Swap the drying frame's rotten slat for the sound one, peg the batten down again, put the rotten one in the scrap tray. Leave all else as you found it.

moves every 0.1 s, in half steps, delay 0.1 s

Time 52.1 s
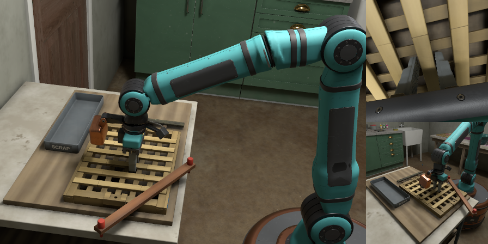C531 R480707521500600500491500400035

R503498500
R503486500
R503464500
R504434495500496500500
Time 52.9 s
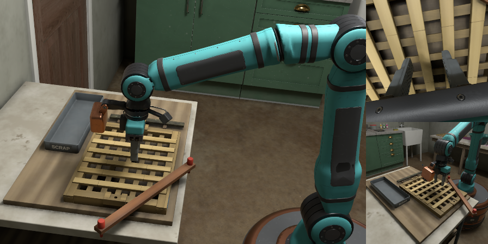C531 R482691516499600500505500400046

R534486423498434499500
R538496418498430499500
R536498417498430499500
R538500418500430500500
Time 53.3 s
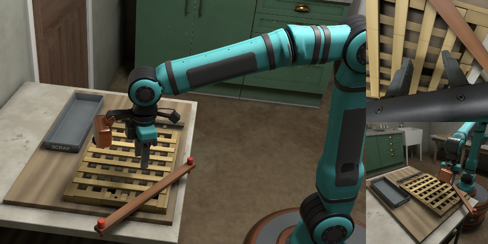C531 R488689502500600500546500411046

R537504420500430500500
R532512432500440500500
R522524451498458499500
R514526473498478499500
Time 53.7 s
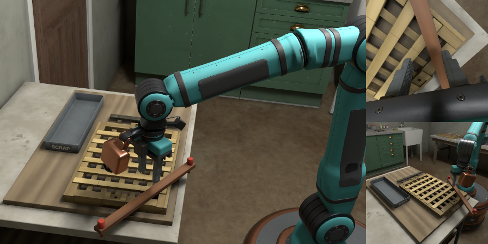C531 R493691490500600501574501433046

R506518489
hold
hold
hold
hold
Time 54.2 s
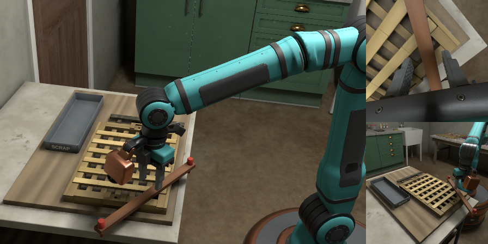C531 R494694488500600500578500437046

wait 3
R503514502500498500500
R503530502
R502544501
R502544501
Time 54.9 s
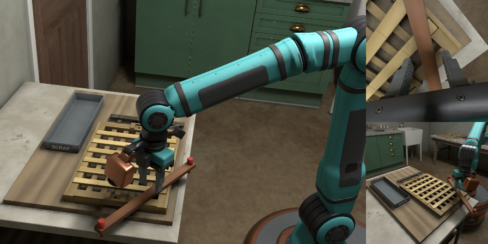C531 R495699488500600500578500438046

R502534501
R502522501
R502510501
hold
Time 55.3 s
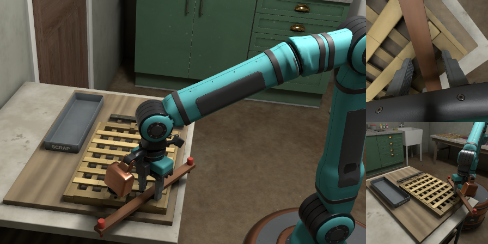C531 R494704488500600500578500438046

hold
R502496501499500502460
R502496501499500502460
R502498501500500500465
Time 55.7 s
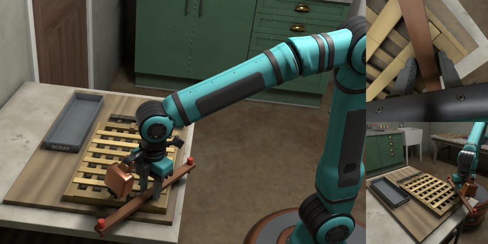C531 R494704488500600500578500438025

hold
hold
hold
R503474500
R502448501
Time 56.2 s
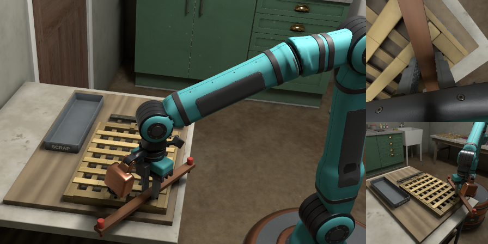C531 R494704488500600500578500438025

R499422504500498500500
R495420514500494500500
R488438529500488500500
R481464544500484500500
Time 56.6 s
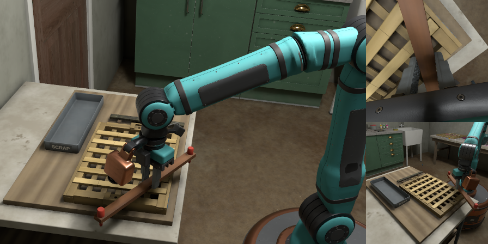C531 R494692489500600500580500440025

R477486556500480500500
R474494560500478500500
R474496560500478500500
R475498559500478500500
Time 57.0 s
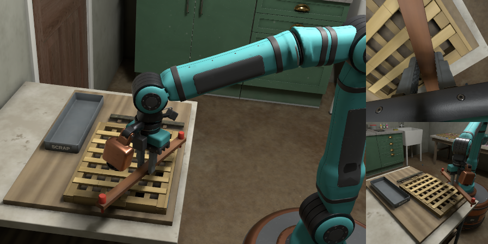C531 R489689499500600500587500450025

R475498559502478501500
R475498559502476501500
R474496560502476501500
R473496558500478500500
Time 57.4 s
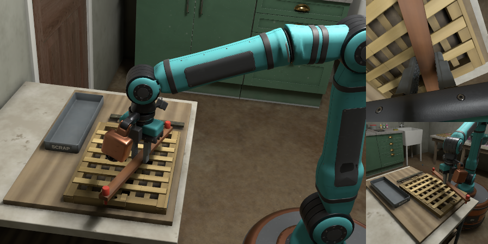C531 R485689510500600500593500464025

R474498560500478500500
R475498559500478500500
R475500559500478500500
R476506555500478500500
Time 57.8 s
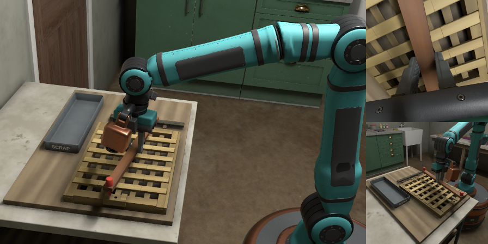C531 R479689520500600500597500477025

R483520542500484500500
R488530529502490501500
R495522514
R499510504502498501500
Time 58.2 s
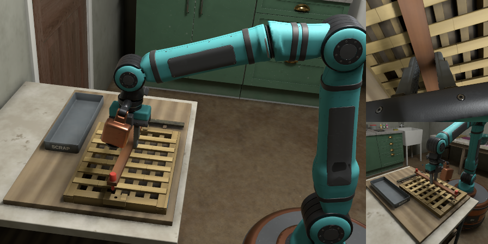C531 R476693528500600500599500486025

hold
hold
hold
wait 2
R501502498500496500500
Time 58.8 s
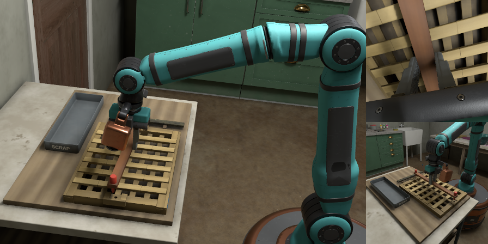C531 R476694528500600500599500487025

R501506498500492500500
R501512498500492500500
R502514501
R502518501
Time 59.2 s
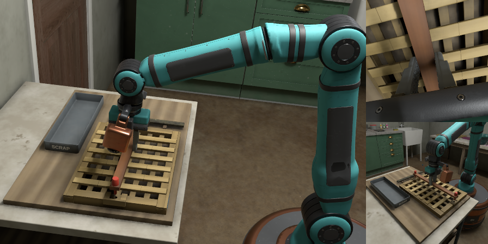C531 R476696528500600500600500491025

R503518500
R503520500
R501520498
R500520500
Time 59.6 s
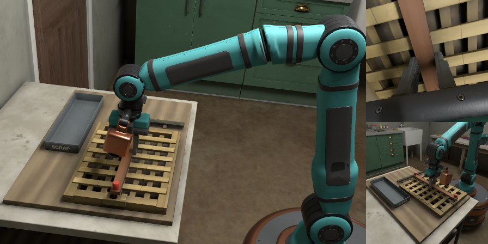C531 R476700528500600500600500491025

R501518498
R503514500
R503510500
R502506501
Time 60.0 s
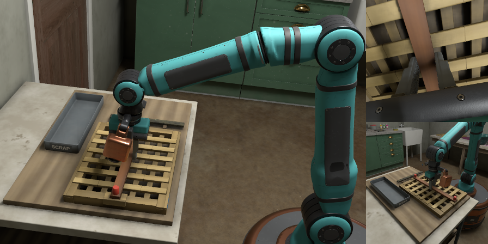C531 R476703528500600500600500491025

R502504501
hold
hold
R501500498500500500514
hold
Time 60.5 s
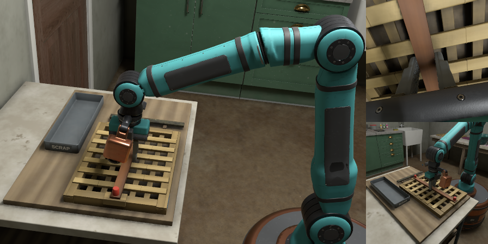C531 R476704528500600500600500491025

hold
R502498501
R502484501
R502462501
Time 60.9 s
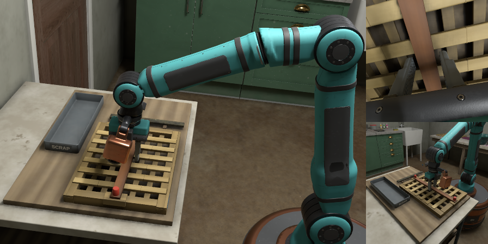C531 R476705528500600500600500491039

R504440508500506500500
R506426522500516500500
R509436545500532500503
R510458569500548500500
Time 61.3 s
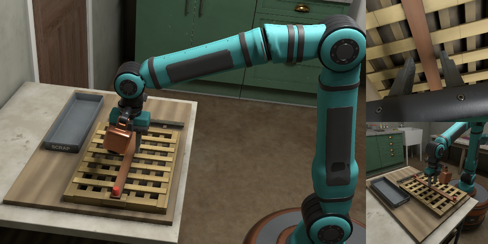C531 R476696529500600500599500487039

R515482585500560500500
R515494592500566500500
R516496593500568500500
R516498593500568500500
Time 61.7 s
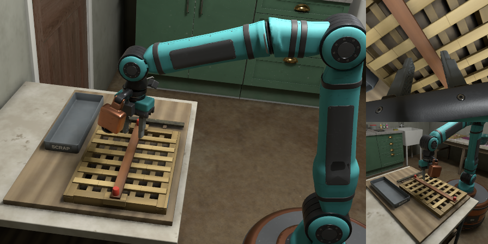C531 R479691545500600499587500450042

R516498593502568501500
R516498593503568500500
R515496592503568500500
R515498592501568498500
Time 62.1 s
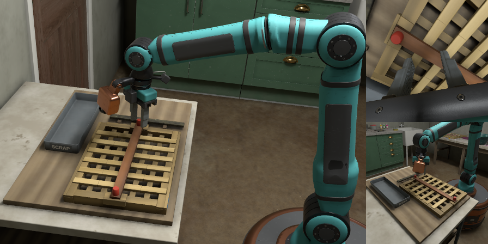C531 R481691562500600499558500418042

R515498592502566501500
R516498593502566501500
R517504589502564501500
R515516582501560498500
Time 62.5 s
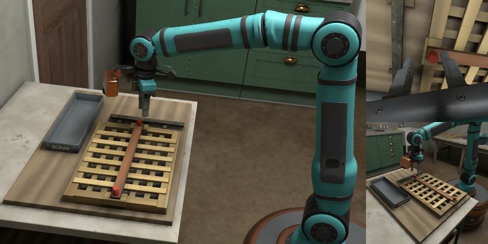C531 R484691579500600499519500402042

R511530564501548498500
R507542540503530500500
R504538518502514501500
R504522505
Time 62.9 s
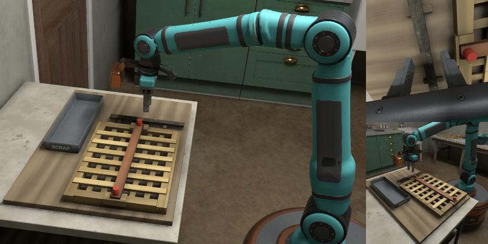C531 R485697590500600500491500400042

hold
hold
hold
hold
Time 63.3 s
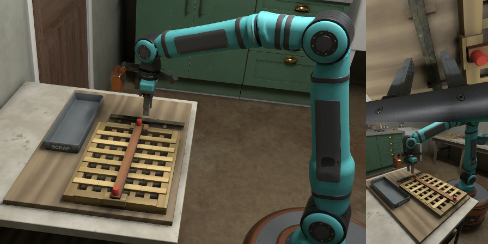C531 R486699591500600500491500400042

hold
hold
R501496496
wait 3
R502514497
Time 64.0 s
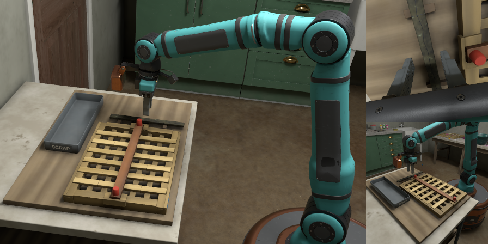C531 R486699590500600500491500400042

R502532497500502500500
R501544498
R501542498
R501532498
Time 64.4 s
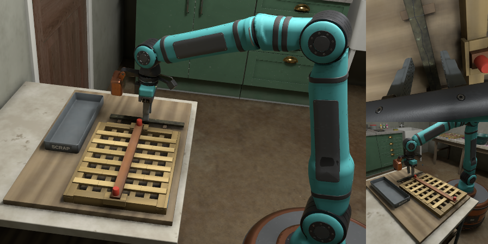C531 R486706590500600500490500401042

R502522497
R501510498
hold
hold
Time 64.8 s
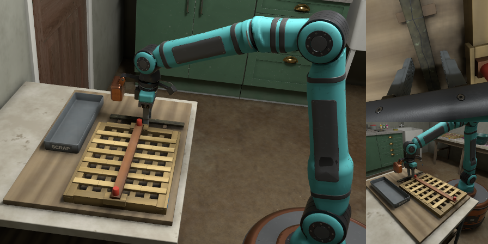C531 R486709590500600500490500401042

R503498500500500500460
R503498500500500500460
R501498498500500500468
hold
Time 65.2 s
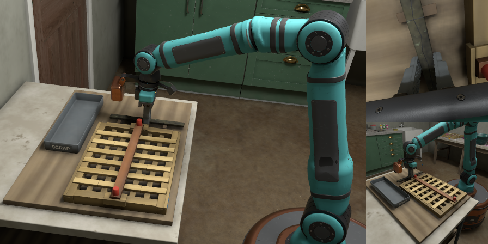C531 R486709590500600500490500401021

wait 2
R501474498
R501450498
R500420497500502500500
R492408497500508500500
